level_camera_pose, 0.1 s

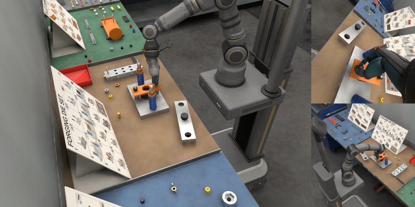R -37 731 915, 0 98 18, -1 18 -98, 6, tips 14 27 104, 14 52 106, 5 38 53. Base. Camera 825, -4 69 73, 100 5 0
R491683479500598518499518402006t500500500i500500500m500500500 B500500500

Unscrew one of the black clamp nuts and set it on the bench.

R491683479490598514560517422000t500511497i501485495m500500501
